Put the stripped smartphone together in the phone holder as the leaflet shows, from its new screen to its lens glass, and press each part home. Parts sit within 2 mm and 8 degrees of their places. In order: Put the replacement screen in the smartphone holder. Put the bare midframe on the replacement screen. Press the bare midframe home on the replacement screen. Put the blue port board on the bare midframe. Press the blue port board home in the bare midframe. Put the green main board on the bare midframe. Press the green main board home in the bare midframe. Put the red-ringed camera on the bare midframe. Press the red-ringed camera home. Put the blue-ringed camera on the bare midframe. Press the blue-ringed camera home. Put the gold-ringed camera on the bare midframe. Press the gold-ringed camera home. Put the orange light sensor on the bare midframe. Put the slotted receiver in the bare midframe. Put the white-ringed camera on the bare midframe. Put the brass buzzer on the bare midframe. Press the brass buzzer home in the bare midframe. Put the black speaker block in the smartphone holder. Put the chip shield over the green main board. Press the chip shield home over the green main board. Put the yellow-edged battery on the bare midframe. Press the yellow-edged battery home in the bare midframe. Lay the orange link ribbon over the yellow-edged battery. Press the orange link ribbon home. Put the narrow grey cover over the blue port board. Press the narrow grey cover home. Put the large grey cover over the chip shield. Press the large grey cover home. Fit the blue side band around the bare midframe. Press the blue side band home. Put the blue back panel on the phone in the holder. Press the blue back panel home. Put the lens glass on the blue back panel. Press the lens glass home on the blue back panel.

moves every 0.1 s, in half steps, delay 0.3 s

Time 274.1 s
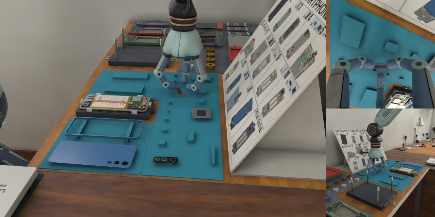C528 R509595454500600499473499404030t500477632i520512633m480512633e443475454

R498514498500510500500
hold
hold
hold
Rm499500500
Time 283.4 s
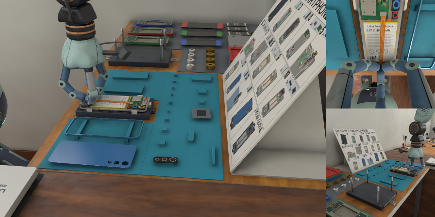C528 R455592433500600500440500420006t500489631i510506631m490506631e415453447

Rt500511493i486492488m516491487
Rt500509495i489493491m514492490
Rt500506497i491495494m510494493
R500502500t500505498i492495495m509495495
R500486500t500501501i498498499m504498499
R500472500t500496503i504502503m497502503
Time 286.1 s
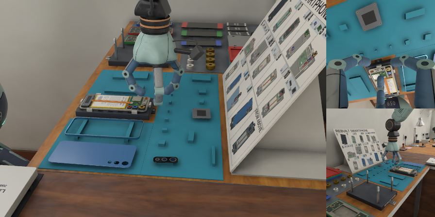C528 R496588426499600500419499442048t500468633i528516633m472516633e434467443

R546516494499510496500
R522508496
hold
hold
hold
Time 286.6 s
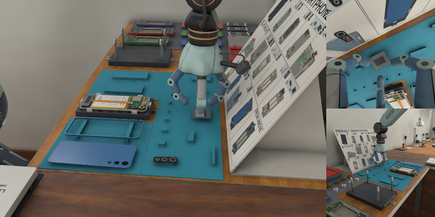C528 R517593422499600500410499456048t500468633i528516633m472516633e447482440

hold
R500506500
R500512500
R500514500
R500512500
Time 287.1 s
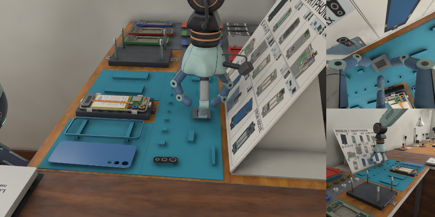C528 R518593422500600500410500456048t500468633i528516633m472516633e447482440

R500508500
hold
hold
hold
hold
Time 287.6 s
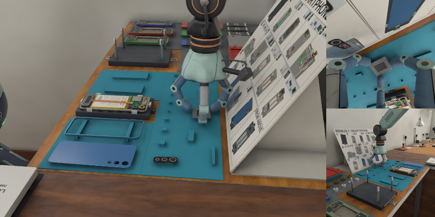C528 R518596422500600500410500456048t500468633i528516633m472516633e448484439

Rt500505499i496498499m504498499
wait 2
Rt500502500i499500500m501499500
R500498500t500504499i497498499m503498499
R500492500
R500488500498500500500
R500486500
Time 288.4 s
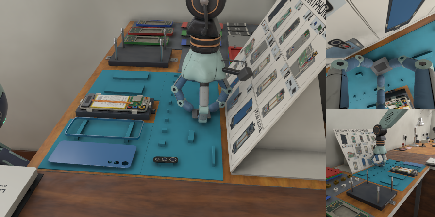C528 R518596422500600500410500456040t500472633i524514632m476514633e448484439

R500488500
hold
hold
hold
hold
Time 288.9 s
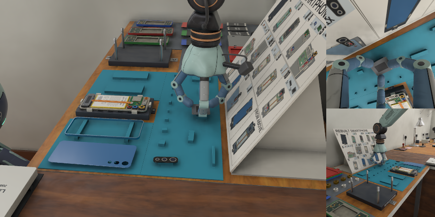C528 R518593422499600499410499456037t500474632i522513632m476515633e447482440

hold
R481494505500502502500
R458488514
R427484523498502502500
R402486530496504503500
R388490534496506503500
R394496531496506503500
R417500525499504504500
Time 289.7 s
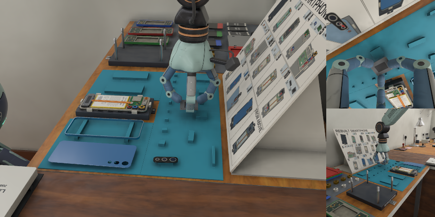C528 R509591424498600499410498457037t500474632i522513632m476515633e442475442

R446504516499504504500
R473506507
R492506503
R500506500
R502506500
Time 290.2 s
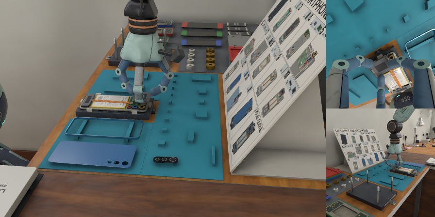C528 R485590431497600496408495461037t500474632i522513632m476515633e429463446

R500506500
R500504500
hold
hold
hold
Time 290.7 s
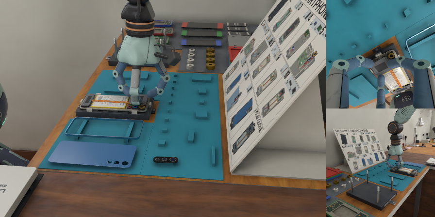C528 R484591432496600496408495462037t500474632i522513632m476515633e430463446

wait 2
Rt500501500i501501500m501498499
Rt500498501i503502501m499499500
Rt500494502i506503503m496501502
Rt500493502i506504503m495502502
Rt500494502m495502502
hold
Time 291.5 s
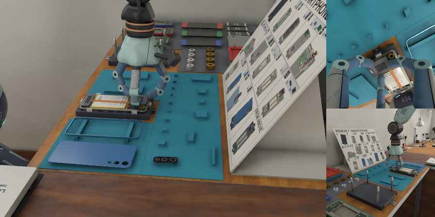C528 R484592432496600496408495462039t500473633i523514632m476515633e430463446

R500498500t500499500i502501500
R500494500
R500492500i501500500
R500492500
R500494500
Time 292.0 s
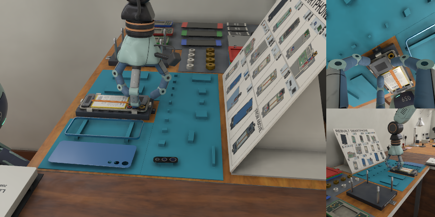C528 R484591432496600496408495462051t500467635i529517634m471517635e430463446

hold
hold
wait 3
R500498500t500512498i489494498m510494498
R500494500502500498500
R498494498m509495498
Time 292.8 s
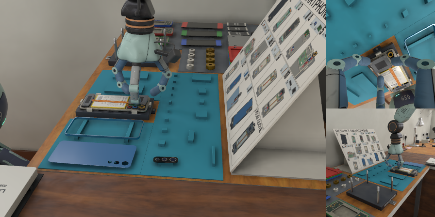C528 R484590432496600496408495462051t500467635i529517634m471517635e429462446

R498496498502500498500t500505499i495497499m506497499
R500498500504500497500t500507497i494496496m507496496
R500500500t500501500i499499500m501500500
R498502498502500498500t500505497i492495495m508495495
R498504498502500498500t500498501i500500501m500500501
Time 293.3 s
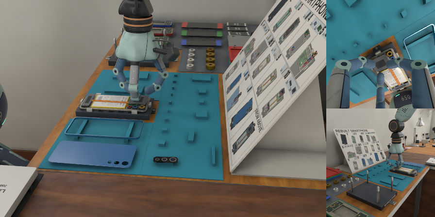C528 R484589432498600497408497462027t500479632i518511632m481511633e428461446

R498506500t500498501i502501501m499501501
R498508500502500500500i504502503
R500518500
R500526498
R500522500
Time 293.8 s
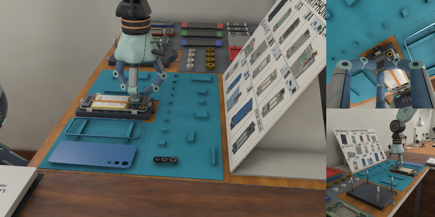C528 R483590432499600499408499462021t500481632i516509631m484509632e428461446

R500520500
Rt500500502m499500502
Rt500502501i498498500m502498500
Rt500506498i493495496m507495496
Rt500510495i488492492m512492492
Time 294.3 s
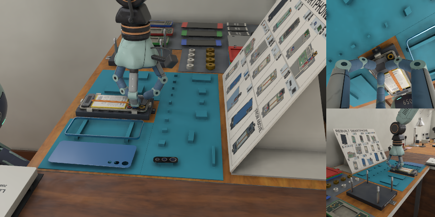C528 R483592432500600500408500462023t500480631i517510631m483510631e429463445

Rt500509496i488493493m512493493
Rt500503500i494497498m506497498
R496504499t500488508i511507508m489507508
R496490499t500485509i511507507m489507507
R498474500t500484509i511508507m489507507
R500466500t500488505i507505503m493504503
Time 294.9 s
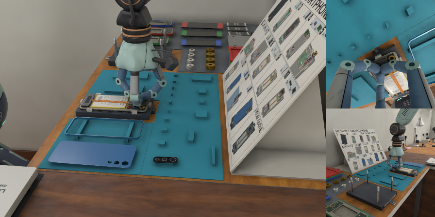C528 R484594432500600500408500462003t500489626i508503626m492504626e430463445

R502462500t500499500i502502501m498501501
R500476500t500504498
hold
Rt500504499
R500500500
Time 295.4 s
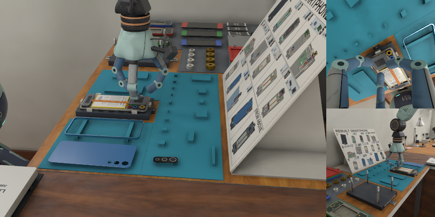C528 R483587431499600500408499462032t500472635i519511633m481511633e426460446

hold
hold
R494498487500488500500t500505500i496497500m505497500
R485498470500472500500
R474502448500454500500i495497500
R465508429500438500500t500499499i499499499m501499499
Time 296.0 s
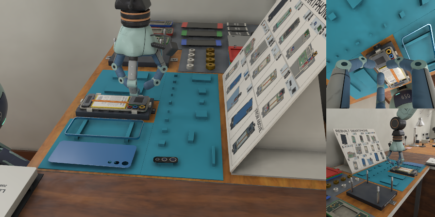C528 R483586432499600500408499462028t500479633i519511633m481511633e425460446

R459512416500426500500t500506495i490494493m510494493
R456516412500422500500t500503500i498499500m502499500
R456520414500422500500t500508496i489494493m511494493
R462522421500428500500t500499502i503502503m497502503
R471518442498446500500t500498502
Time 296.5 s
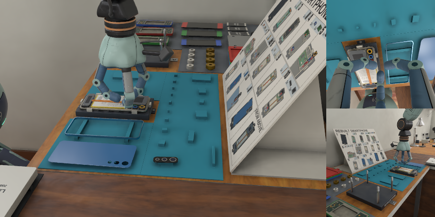C528 R476587416500600500435500424015t500483632i514508631m487507631e423459440

R481516463498464500500i505503504
R491510481498482500500
hold
hold
hold
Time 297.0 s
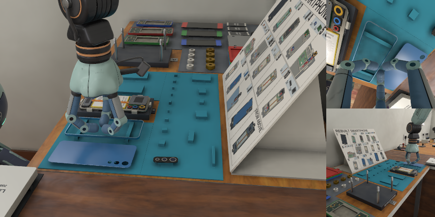C528 R466592398500600500486500401011t500486632i512507632m489507632e423461432

hold
R500506500
R500512500
R500516500
R500514500
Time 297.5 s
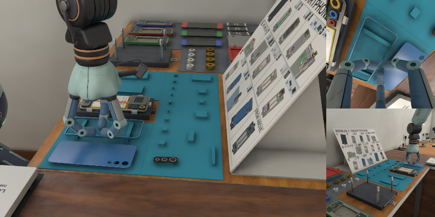C528 R466592397500600499488499401013t500485633i513507633m488507632e423461432

R500508500
hold
hold
hold
hold
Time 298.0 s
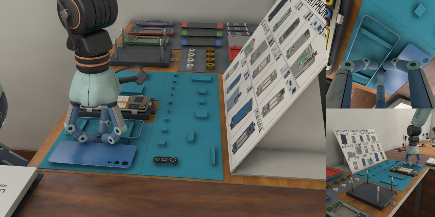C528 R466595397500600499488499401013t500485633i513507633m488507632e425463431

Rt500506500i496498500m504498500
hold
Ri496497500m504498500
Rt500505500i496497500m504497500
Rt500500499i496497500m504497500
Rt500500499i495497499m502498500
Rt500503498i498499498m502498498
Rt500506497i496498496m504498496
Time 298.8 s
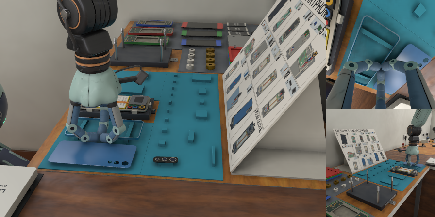C528 R466595397500600499488499401003t500491634i508505633m492505633e425463431

R500498500m504497496
R500492500i496497496
R500486500
R500486500
R500490500
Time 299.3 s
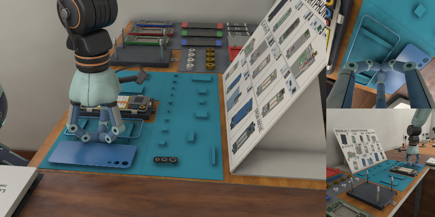C528 R466595398500600499488499401001t500492633i507505633m493505633e425463431

hold
hold
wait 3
R502490522
R506482548500500502500
R511482583498500502500
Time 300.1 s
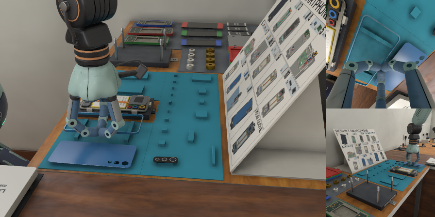C528 R466593398500600499488499401001t500492633i507505633m493505633e424462432

R513488605496500503500
R510498592
R507506562
R503508528
R501506508500500500500
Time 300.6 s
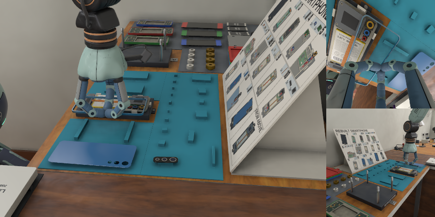C528 R468589414498600498488497401001t500492633i507505633m493505633e421458440

R500504502
R500504500
hold
hold
hold
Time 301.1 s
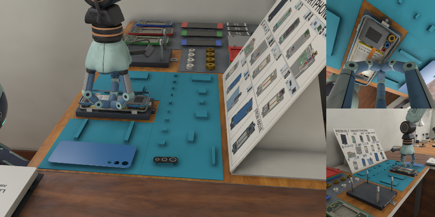C528 R469591422498600497488497401001t500492633i507505633m493505633e422458443

hold
hold
hold
R500502500
R500504500
R500506500
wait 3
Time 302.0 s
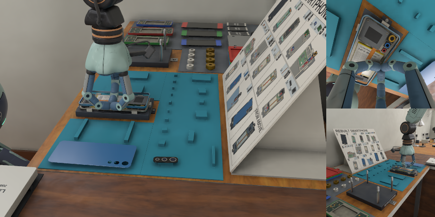C528 R469591422498600497488497401001t500492633i507505633m493505633e422458443

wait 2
Rt500503498i497497497m503497497
Rt500499499i500499498m500499498
Rt500495499i504501499m496501499
Rt500494500i506502500m494502500
Rt500494501i506503501m495502501
Rt500497501
R500498500t500499500i501501500
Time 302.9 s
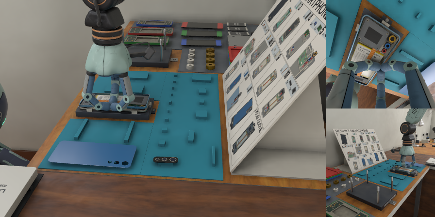C528 R469592422498600497488497401003t500490632i508505632m493505632e423458443

R500494500
R500492500
R500492500
R500492500
hold
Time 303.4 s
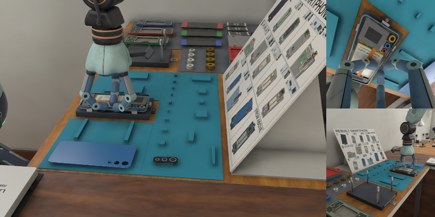C528 R469591422498600497488497401013t500485633i513508633m488507632e422458443

hold
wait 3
R500498502t500488500i510506500m489506500
R500496502t500481504i521512508m479512508
R501494504t500477511i524514514m475514514
R501492506t500481513
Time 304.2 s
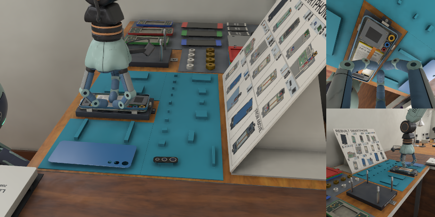C528 R469590422498600497488497401013t500485632i513508633m488507632e421457443

R501492506502500500500
R501494506
R501494506500498500500
R501494506
R501494506502498498500t500499500
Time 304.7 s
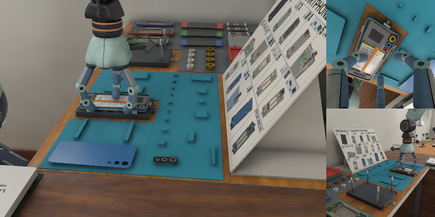C528 R469588423498600498488498401070t500458645i538522646m462522646e420457444

R501496506
R501496506
R501496508
R501496506
R501496506502498500500
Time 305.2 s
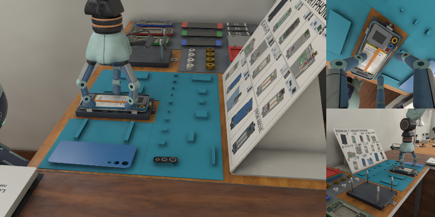C528 R470587425499600498490498401073t500456647i538522646m461522647e419456444

R501498506
R501498506
R501498506
R501500506500498500500
R501502504
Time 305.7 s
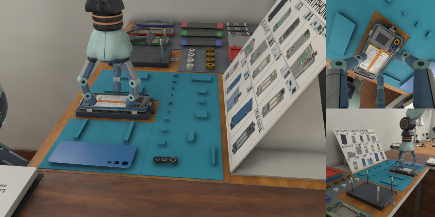C528 R470586427499600499490499400073t500456647i538522646m461522647e418455445

R501504504
R500508502
R500510500
R500508500
hold
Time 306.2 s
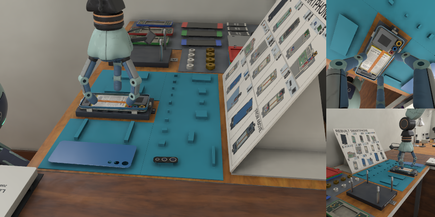C528 R470586428499600499491499400073t500456647i538522646m461522647e418455445

R500500500500504500500
R498502500500506500500
R498508500500506500500
R500514500
R500520500
